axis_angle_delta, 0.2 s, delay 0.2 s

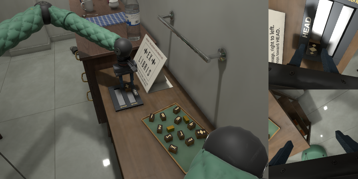R 870 -175 219, 0 0 -100, 0 -100 0, 110. L 660 505 48, 0 -1 -100, -95 -31 0, 43. Camera 740 -351 711, -4 77 -64, 100 0 -7

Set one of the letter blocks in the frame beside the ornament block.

right position: 0.0 -0.1 0.0; rotation: 0.79 -0.61 0.06 0.1
left position: 3.8 -7.7 3.2; rotation: 0.01 0.00 1.00 27.4
